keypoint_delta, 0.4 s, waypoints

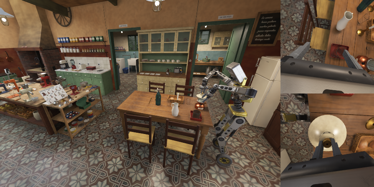R 971 800 1710, 0 100 1, -100 0 8, 26. L 752 686 1283, -49 85 20, 37 0 93, 110. Base. Camera 1084, -1 41 91, 100 3 0

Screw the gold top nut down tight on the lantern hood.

R498498500526500496479501501 L500500500 B500500500
